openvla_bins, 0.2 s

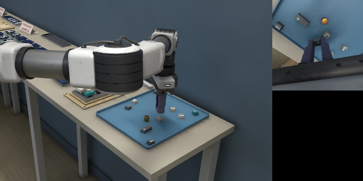R 76 54 1065, -3 89 45, -18 -45 87, 17. Base. Camera 593, 3 -89 -45

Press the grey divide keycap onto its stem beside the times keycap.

101 112 151 127 158 142 31 128 128 128
